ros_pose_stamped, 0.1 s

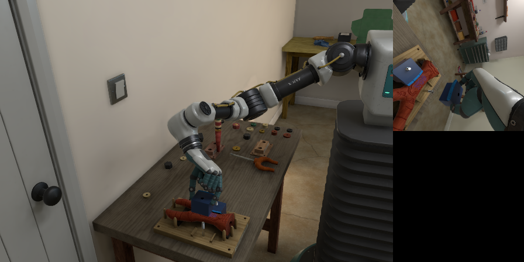R 507 -513 163, 53 -5 -85, 10 100 0, 31, tips 12 15 124, 14 77 125, 6 45 63, -10 43 56, -22 42 51. Base. Camera 1221 -246 755, -83 -33 -44, -35 94 -4
pose: {position: {x: 0.5070, y: -0.5134, z: 0.1635}, orientation: {x: 0.047, y: 0.960, z: -0.015, w: 0.274}}
gripper: {position: 0.0308}
thumb: {thumb_x: 0.0122, thumb_y: 0.0153, thumb_z: 0.1242}
index: {index_x: 0.0139, index_y: 0.0771, index_z: 0.1252}
middle: {middle_x: 0.0062, middle_y: 0.0452, middle_z: 0.0629}
ring: {ring_x: -0.0100, ring_y: 0.0434, ring_z: 0.0557}
little: {little_x: -0.0219, little_y: 0.0418, little_z: 0.0507}
base: {forward: 0.0000, left: 0.0000, turn_left: 0.000}

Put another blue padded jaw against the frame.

pose: {position: {x: 0.5061, y: -0.5134, z: 0.1368}, orientation: {x: 0.047, y: 0.960, z: -0.016, w: 0.274}}
gripper: {position: 0.0159}
thumb: {thumb_x: 0.0169, thumb_y: 0.0583, thumb_z: 0.1103}
index: {index_x: 0.0217, index_y: 0.0324, index_z: 0.1074}
middle: {middle_x: 0.0063, middle_y: 0.0445, middle_z: 0.0628}
ring: {ring_x: -0.0102, ring_y: 0.0437, ring_z: 0.0555}
little: {little_x: -0.0215, little_y: 0.0417, little_z: 0.0507}
base: {forward: -0.0003, left: 0.0000, turn_left: 0.000}
